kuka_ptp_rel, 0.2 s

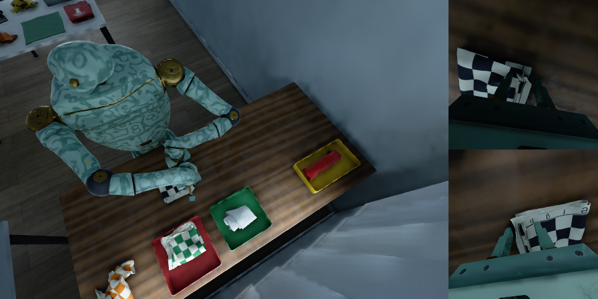R joints 96 -12 -112 68 -108 89 53, 445 92 29, -9 -8 -99, -1 -100 8, 46. L joints 66 36 -85 130 93 -110 127, 338 97 27, 2 -9 -100, -1 100 -9, 44. Torso joints 256. Base. Camera 757 117 1005, -37 21 -91, 50 87 0

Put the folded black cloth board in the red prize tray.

R: PTP_REL {A1 0.00, A2 -0.08, A3 0.00, A4 -0.09, A5 0.02, A6 0.03, A7 -0.02}
